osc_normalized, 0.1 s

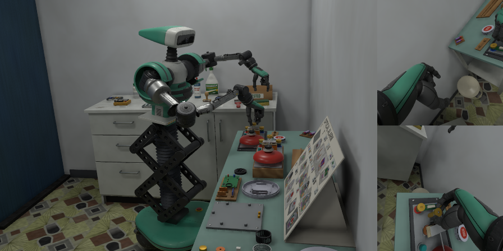R 487 63 76, 0 0 -100, 38 92 0, 20, tips 16 29 125, 24 64 125, 6 64 125, -10 40 66, -21 39 60. L 433 364 193, 1 0 -100, -100 9 -1, 41, tips 15 -9 125, 15 -85 126, 6 -43 74, -10 -40 66, -21 -39 59. Base. Camera 1156 -1819 648, -47 84 -28, 88 47 -7

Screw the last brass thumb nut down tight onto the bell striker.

[-0.001, -0.001, 0.002, -0.003, -0.001, -0.033, 0.97, 0.006, 0.058, -0.025, -0.006, -0.028, -0.010, 0.000, -0.028, -0.012, 0.000, 0.000, 0.000, 0.003, 0.000, -0.006, 0.000, 0.000, 0.000, 0.000, 0.000, 0.000, 0.16, 0.000, 0.000, 0.000, 0.000, 0.000, 0.000, 0.000, 0.000, 0.000, 0.000, 0.000, 0.000, 0.000, 0.000, 0.000, 0.000, 0.000, 0.000]
